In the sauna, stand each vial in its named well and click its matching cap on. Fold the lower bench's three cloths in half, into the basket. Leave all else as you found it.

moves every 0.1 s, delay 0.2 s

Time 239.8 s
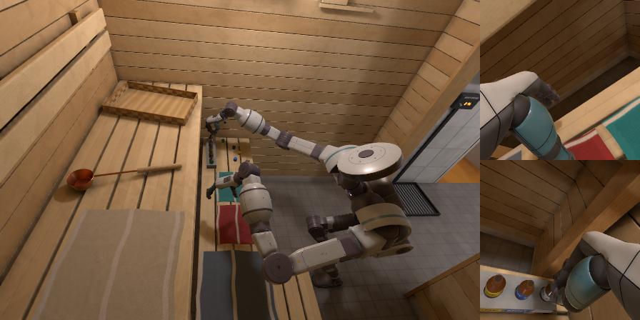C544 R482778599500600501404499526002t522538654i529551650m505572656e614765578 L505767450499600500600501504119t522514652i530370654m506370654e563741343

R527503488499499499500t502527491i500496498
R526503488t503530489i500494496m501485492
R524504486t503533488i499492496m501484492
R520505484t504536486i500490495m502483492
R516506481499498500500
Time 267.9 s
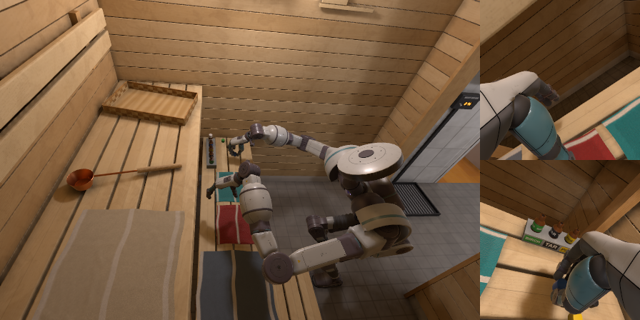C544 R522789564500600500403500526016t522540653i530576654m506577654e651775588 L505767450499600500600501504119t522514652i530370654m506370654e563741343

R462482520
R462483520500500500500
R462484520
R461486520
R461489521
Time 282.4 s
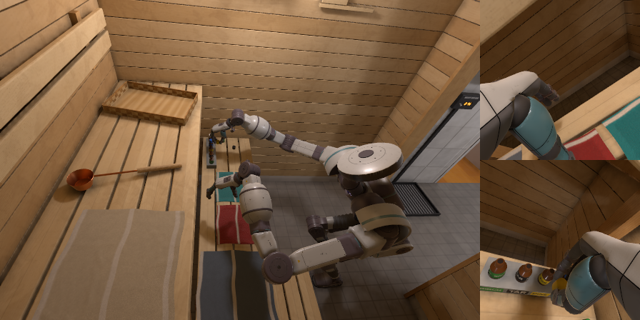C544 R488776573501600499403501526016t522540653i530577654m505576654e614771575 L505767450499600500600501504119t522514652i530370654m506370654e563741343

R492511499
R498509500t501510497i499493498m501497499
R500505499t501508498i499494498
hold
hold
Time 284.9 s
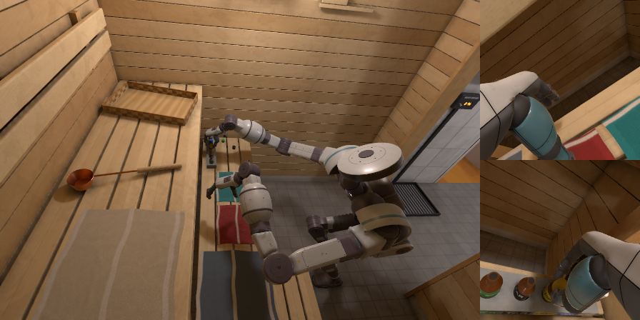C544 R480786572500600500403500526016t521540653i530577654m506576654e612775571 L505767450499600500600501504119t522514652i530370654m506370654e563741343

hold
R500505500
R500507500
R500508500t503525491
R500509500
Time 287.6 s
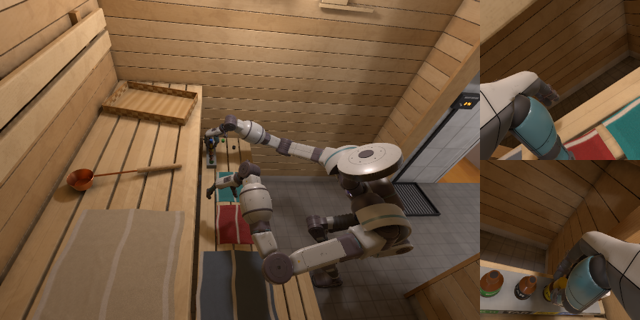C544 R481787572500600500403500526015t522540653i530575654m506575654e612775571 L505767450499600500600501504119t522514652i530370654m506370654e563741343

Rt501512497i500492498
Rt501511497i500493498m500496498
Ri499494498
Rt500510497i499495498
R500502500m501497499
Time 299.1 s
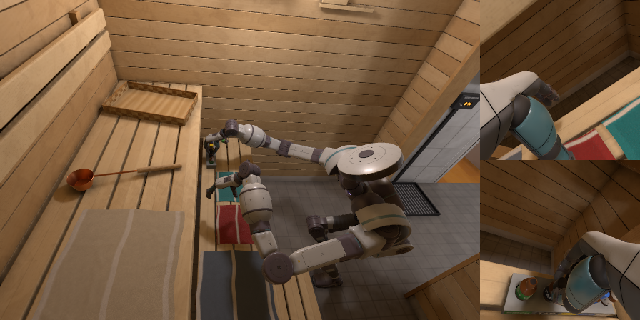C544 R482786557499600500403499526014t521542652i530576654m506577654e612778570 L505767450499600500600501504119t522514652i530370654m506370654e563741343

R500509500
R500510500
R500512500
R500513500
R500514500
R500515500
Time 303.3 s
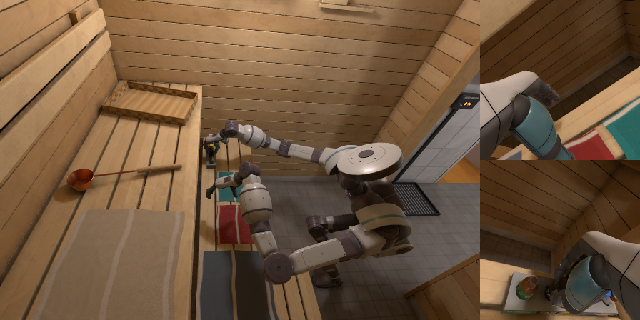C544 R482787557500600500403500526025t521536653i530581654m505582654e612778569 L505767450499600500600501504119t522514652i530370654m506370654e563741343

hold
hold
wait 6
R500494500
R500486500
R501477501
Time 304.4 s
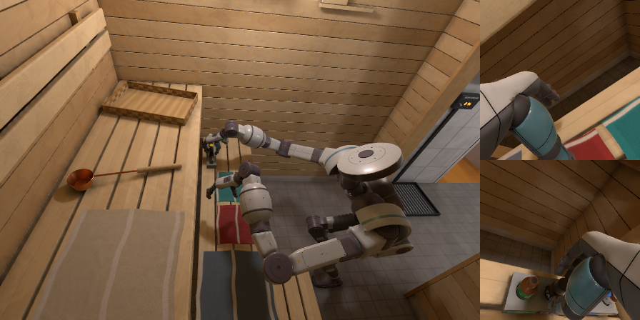C544 R482787557500600500403500526043t521526653i530589654m505590654e612778569 L505767450499600500600501504119t522514652i530370654m506370654e563741343

R504474504
R511478512502498499500
R519486520505497498500
R526493526506496498500
R528498529507495499500
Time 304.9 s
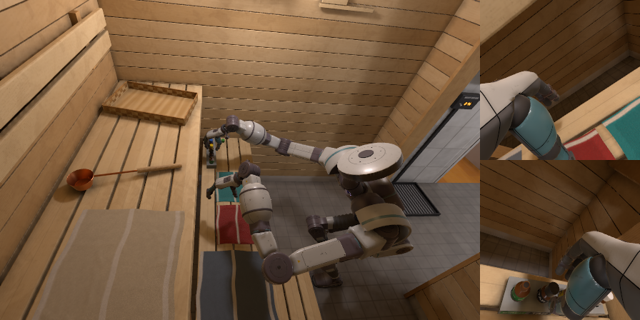C544 R485777560500600502403500524043t521526653i530589654m505590654e613773573 L505767450499600500600501504119t522514652i530370654m506370654e563741343

R527500532507495499500
R524503534506496498500
R517506537
R510510540501499499500
R504512542
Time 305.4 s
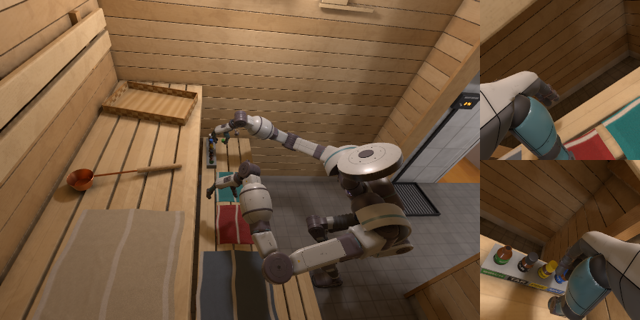C544 R499776577502599514401500517043t521526653i530589654m505590654e628768584 L505767450499600500600501504119t522514652i530370654m506370654e563741343

R502514542
R502513543
R502514542
R501517538
R500521531
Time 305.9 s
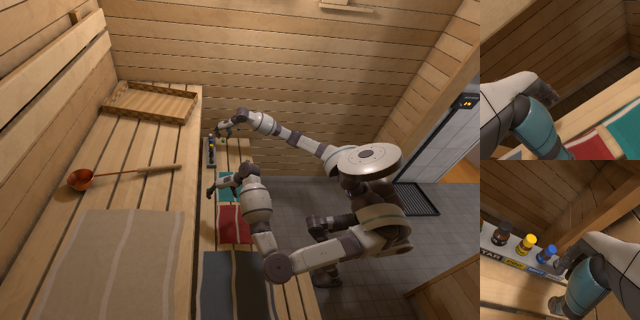C544 R501783598503599513401500516043t521526653i530589654m505590654e633766587 L505767450499600500600501504119t522514652i530370654m506370654e563741343

R500524520
R499523511
R499518505
R499511503
R500506501
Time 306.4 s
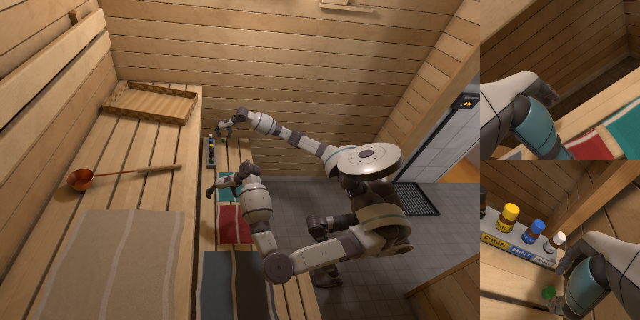C544 R501794610502599513401500516043t521526653i530589654m505590654e635768586 L505767450499600500600501504119t522514652i530370654m506370654e563741343

hold
hold
hold
R500505500
R500510501
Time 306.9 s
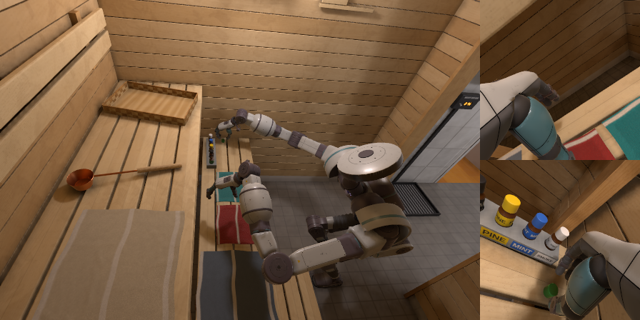C544 R501796611502599514401500516043t521526653i530589654m505590654e635769586 L505767450499600500600501504119t522514652i530370654m506370654e563741343

R500514501
R500513501
R500512501
R500511501
R500509500
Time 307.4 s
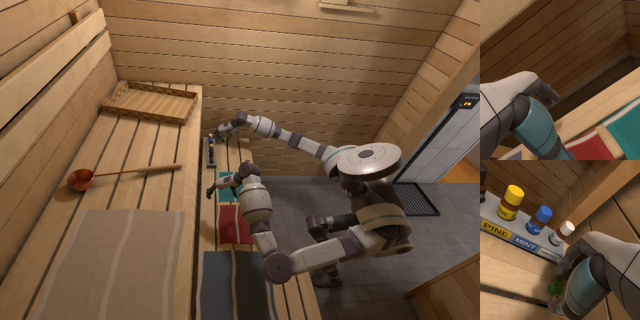C544 R501802611502599513401500516043t521526653i530589654m505590654e636771586 L505767450499600500600501504119t522514652i530370654m506370654e563741343

R500507500
hold
Ri499501500
hold
hold
Rt500504500i500498500m501497500
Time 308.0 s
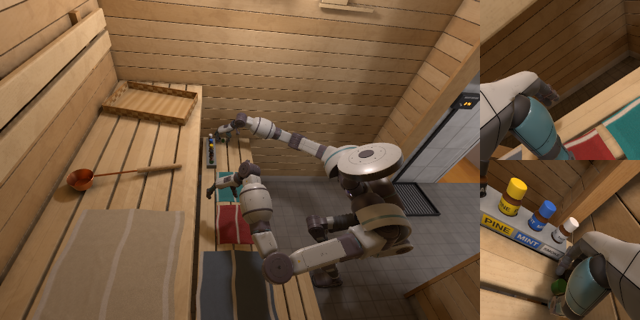C544 R501804611502599513401500516043t521526653i530589654m505590654e636772585 L505767450499600500600501504119t522514652i530370654m506370654e563741343

Rt500507500i500494500m501494500
Rt500510500i500491500m500491500
Rt500511500i500489500m500490500
Rt500499500i500499500m500501500
Rt501504499i500497499m500499500
Rt501510497i500493498m500497499
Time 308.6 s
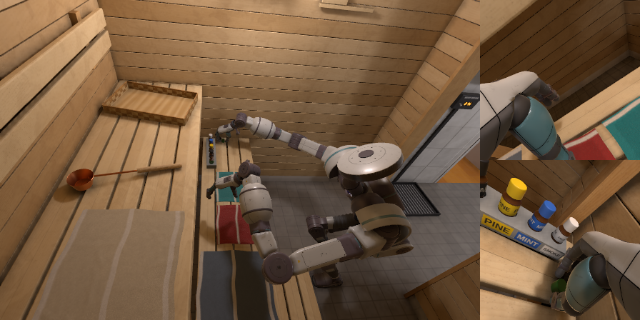C544 R501804611502599513401499516023t521537653i530581655m506580654e636772585 L505767450499600500600501504119t522514652i530370654m506370654e563741343

Rt501515497i500490498m500493499
hold
Rt501509498
Rt501510497i500492498m500496498
Rm500495498
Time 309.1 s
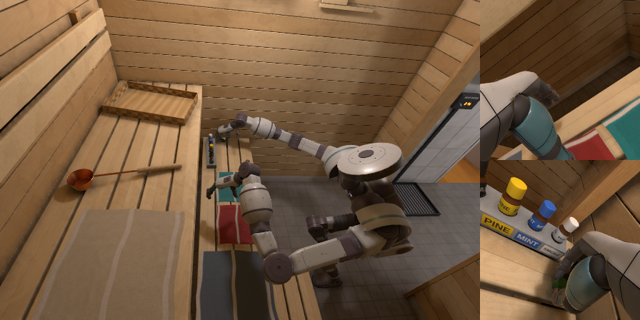C544 R501804611502599514401500516017t522541652i530579654m506579654e636772585 L505767450499600500600501504119t522514652i530370654m506370654e563741343

hold
R500498500
R500492499
R500483497t501508498i500494499m501497500e499490504
R500474493t500506498i500496499
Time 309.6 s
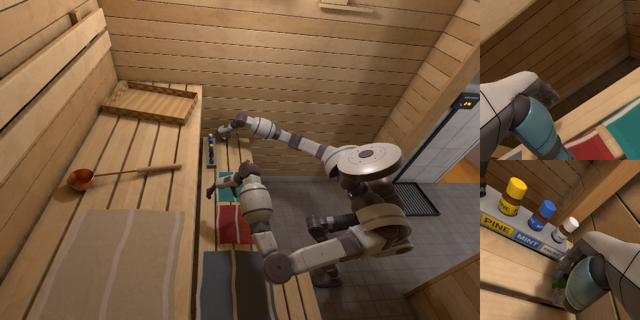C544 R501804611502599513401500516016t522541652i530578654m505578654e636772585 L505767450499600500600501504119t522514652i530370654m506370654e563741343

R500471485
R499474473
R499478464
R499480459t501508498i499495499
R499480458t501509498
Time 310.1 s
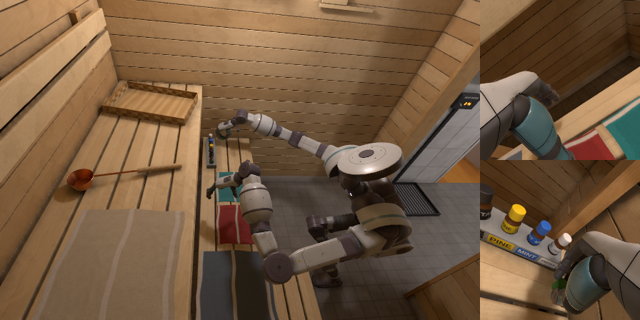C544 R501791603502599514401500516017t522541652i530578654m506578655e635768587 L505767450499600500600501504119t522514652i530370654m506370654e563741343

R499481458t501511497i500494498m500496498
R499482458i500493498
R498483458t502511497i500492498m500495498
R495485458
R492490457
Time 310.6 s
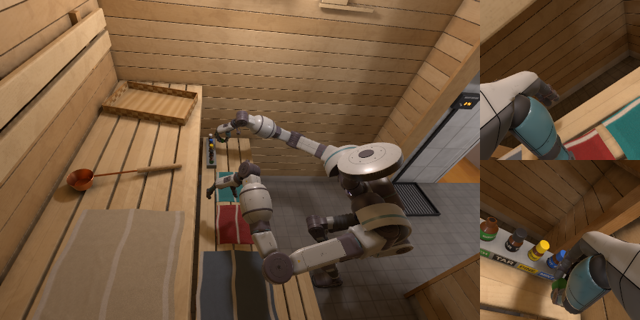C544 R500781582502599514401500516016t522541652i530578654m506578654e630769584 L505767450499600500600501504119t522514652i530370654m506370654e563741343

R490495456
R489497456
R489497455t501510498i499494499m500497499
R488498455t501511497i499493498m500496499
R486499460t501510498i500494498m500497499
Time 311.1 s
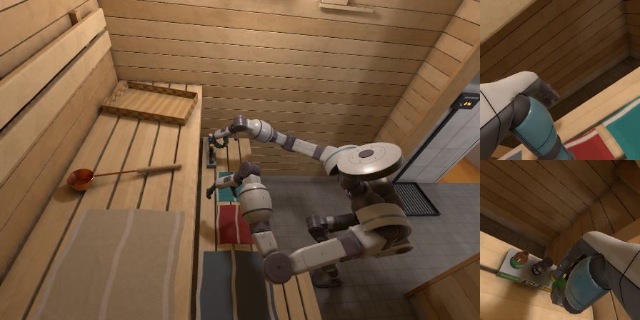C544 R496777559502599514401500516016t522541652i530577654m506578654e618773576 L505767450499600500600501504119t522514652i530370654m506370654e563741343

R482500467t501508498i500495498
R480503479
R482508490
R488511498
R495510500
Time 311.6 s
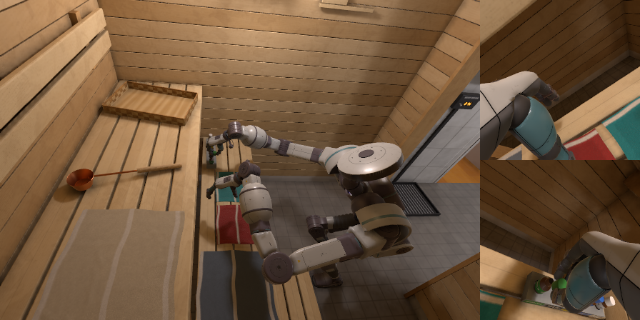C544 R488777543503599514401500516016t522541653i530578654m506578654e608775568 L505767450499600500600501504119t522514652i530370654m506370654e563741343

R499506500
hold
hold
hold
R500501501
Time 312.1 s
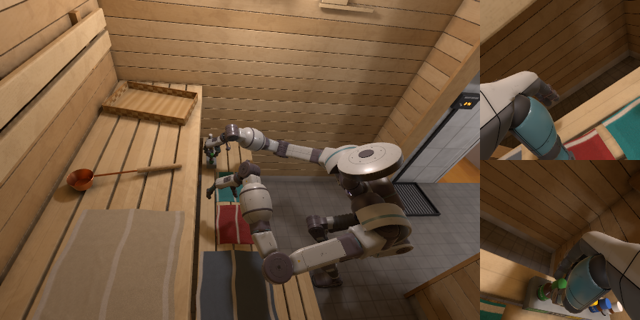C544 R485780543502599514401500516017t522541653i530578654m506578654e607776566 L505767450499600500600501504119t522514652i530370654m506370654e563741343

R499502501
R499504501
R499506500
R500507500
R500507500
R500507500
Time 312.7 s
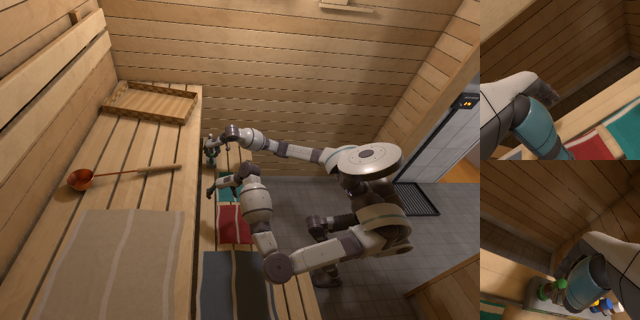C544 R484782543502599514401500516016t522541653i530578654m506578654e607777566 L505767450499600500600501504119t522514652i530370654m506370654e563741343

R500507500
R500506500
R500504500
hold
Rt501510497i500494499
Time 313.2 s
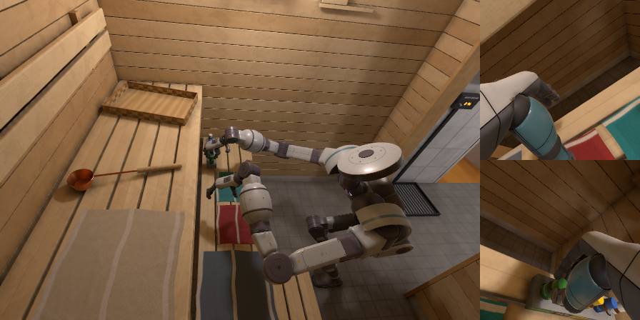C544 R484785543502599514401500516016t522541653i530578654m506578654e608778566 L505767450499600500600501504119t522514652i530370654m506370654e563741343

R500503500t501511496i500493498
Rt501512497m501496499
Rt501515496i499491497m501495498
Rt502523492i499485495m501492497
Rt502525491i499484495m500491497
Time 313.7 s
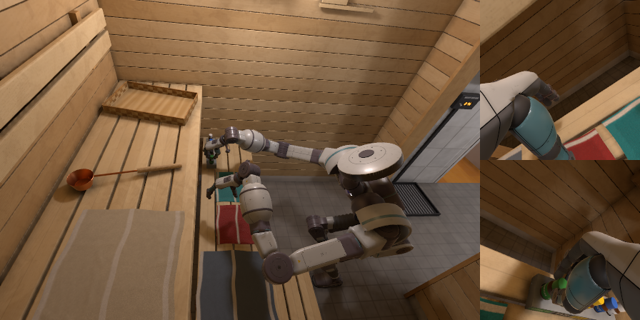C544 R484785543502599514401500516016t522541653i530577654m506578654e608778566 L505767450499600500600501504119t522514652i530370654m506370654e563741343

R500503500t503525491
R500504500t503525491
R500505500
R500507500
R500508500
R500509500
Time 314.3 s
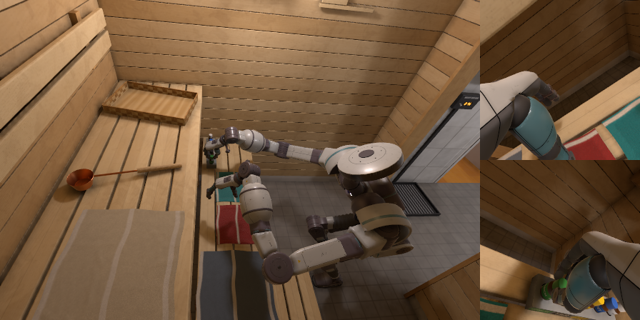C544 R484785543502599514401499516014t521542652i530577654m505577654e608779566 L505767450499600500600501504119t522514652i530370654m506370654e563741343

R500510500
R500511500
R500512500e504501503
R500513501
R500514501
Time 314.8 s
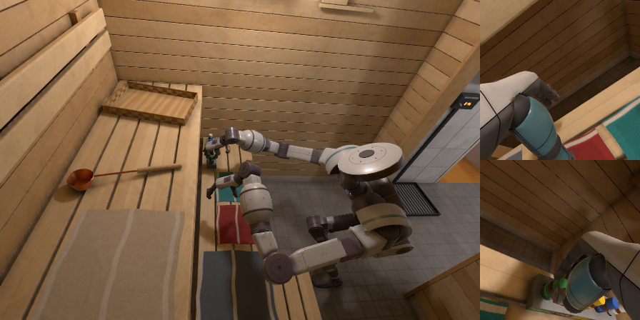C544 R484786543501599514401499516014t521542652i529577654m505577654e609779566 L505767450499600500600501504119t522514652i530370654m506370654e563741343

R500515501
R500516500
R500517500
R500517501
R500517501
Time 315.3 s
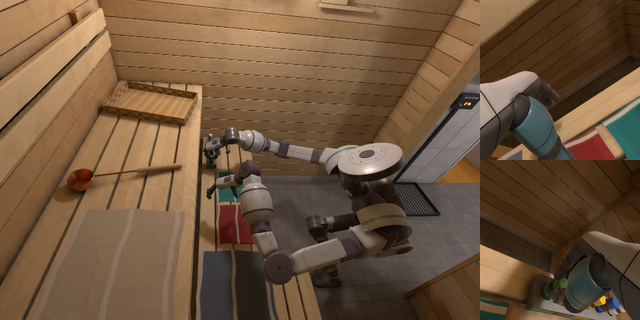C544 R484786543501599514401499516014t521542652i529576654m505577654e609779567 L506767450499600500600501504119t522514652i530370654m506370654e563741343

R501517501
hold
hold
hold
R500512501t502521492i500486495
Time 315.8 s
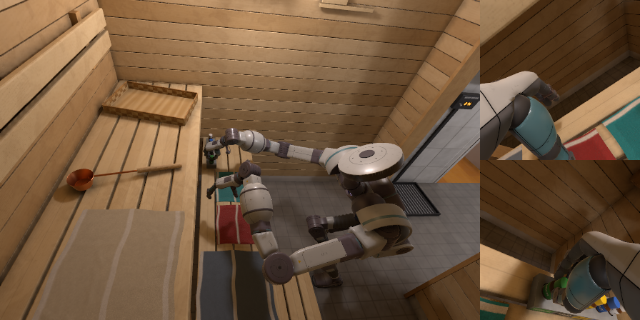C544 R484787543501599514401498516014t522542652i529576654m505577654e609779567 L506767450499600500600501504119t522514652i530370654m506370654e563741343

R500507501t502519494i500488496m501493498
R500503501t502518495i500489497m501494498
R500499500t502517495i499490497
R500497500t501516495
R500497500i499490497m501494498
R501497501t500510497i500494499m500496499
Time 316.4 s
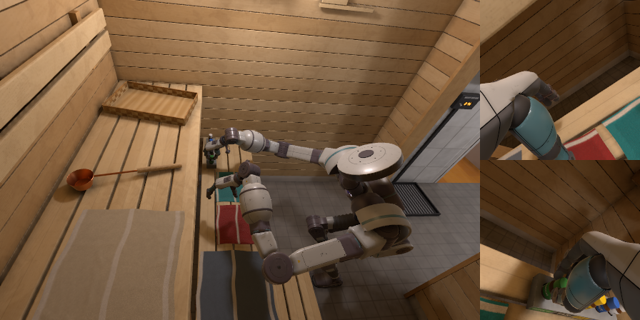C544 R484786543502599514401500516015t522542653i530577654m505577654e609778567 L505767450499600500600501504119t522514652i530370654m506370654e563741343

hold
R500499500t500509497
Rm501496498
Rt500508497i499495498
R500501500t500508498
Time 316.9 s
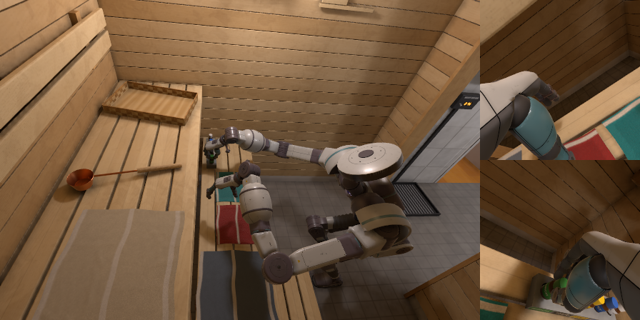C544 R484786543502599514401500516015t522541653i530577655m505578655e608778567 L505767450499600500600501504119t522514652i530370654m506370654e563741343

R500502500t500509498
R501503500t501510498
R501503500
R500502500
hold
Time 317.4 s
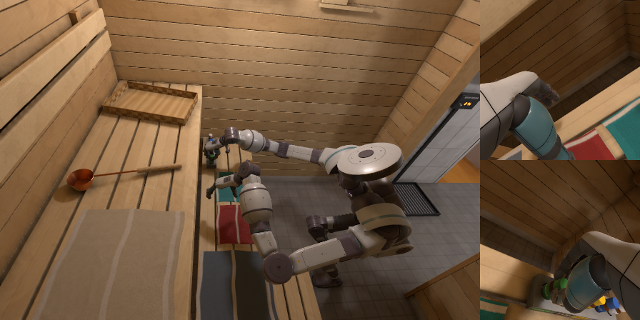C544 R484786543502599514401500516016t522541653i530577654m506577654e609778567 L505767450499600500600501504119t522514652i530370654m506370654e563741343

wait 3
Rt500508498i500496499m500497499
Rt500503500i500499500m500499500
Rt500499500i500501500m500501500
hold
Rt500499500i500501500m500501500
Rt500499500i500501500m500501500
Rt500497500i500503500m500503500
Rt500491500i500508500m500508500
Rt500489500i500511501m500510500
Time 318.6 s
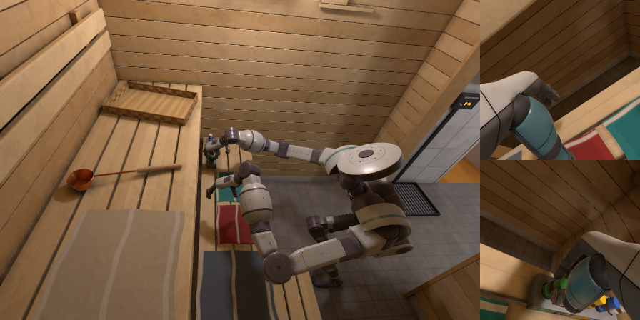C544 R484787543502599514401500516020t522538653i530579654m505579655e609778566 L505767450499600500600501504119t522514652i530370654m506370654e563741343

Rt500489500i500511501m500510500
Ri500506500m500505500
Ri500502500
hold
hold
